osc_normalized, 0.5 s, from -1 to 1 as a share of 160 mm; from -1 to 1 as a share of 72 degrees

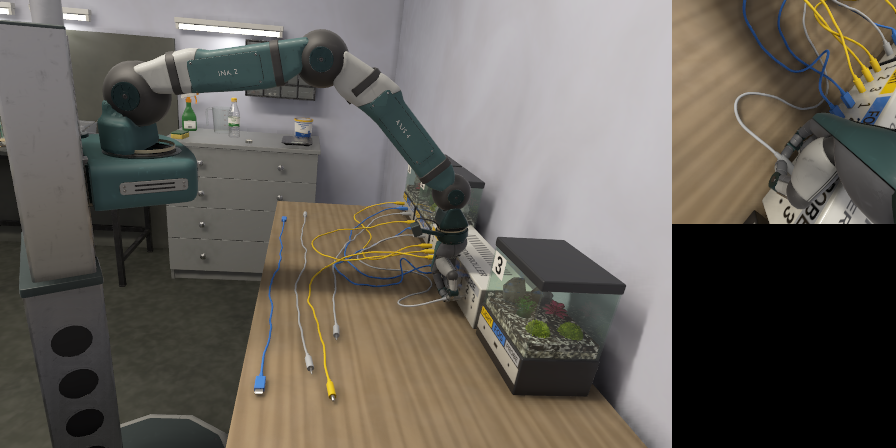R 581 -365 25, -14 -62 -77, 44 66 -61, 0, tips 19 36 106, 19 56 107, 6 46 62. Base. Camera -91 -897 491, 53 77 -35, 84 -54 8

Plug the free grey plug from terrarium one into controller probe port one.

[0.001, -0.003, 0.008, 0.000, 0.000, 0.000, 1.00, -0.007, -0.021, 0.018, -0.005, 0.013, 0.016, 0.000, 0.000, 0.000, 0.000, 0.000, 0.000]
